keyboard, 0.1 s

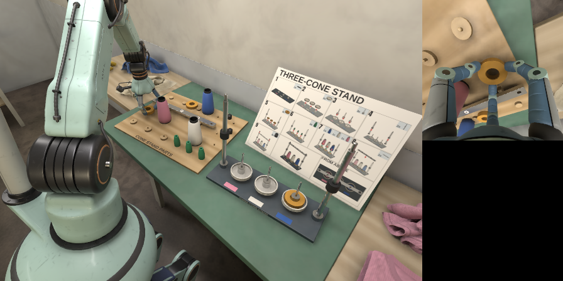R -289 582 877, 0 100 0, 14 0 99, 49, tips 0 -33 146, 27 16 146, -29 17 146. Base. Camera 1397, -1 66 75, 100 1 0

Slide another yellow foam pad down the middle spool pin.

> d2 r21 s1 x15
